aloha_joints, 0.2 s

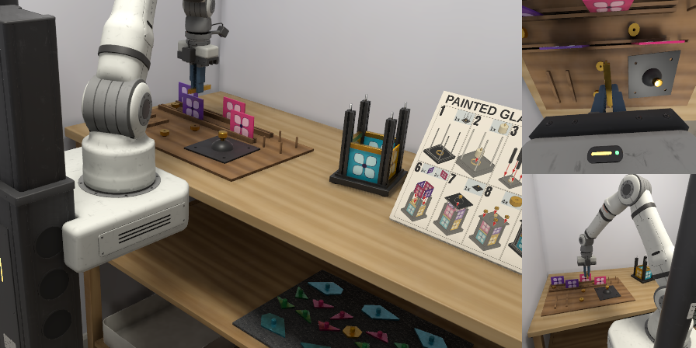R joints -29 25 106 1 48 27, 505 250 143, 0 1 -100, 4 -100 -1, 10. Torso joints 508. Base. Camera -669 -1005 626, 70 60 -39, 67 -74 6
[-0.508, 0.443, 1.853, 0.010, 0.836, 0.465, 0.09, 0.508, 0.000, 0.000, 0.000]

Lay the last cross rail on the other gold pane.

[-0.390, 0.371, 1.870, 0.001, 0.896, 0.327, 0.00, 0.508, 0.000, 0.000, 0.000]
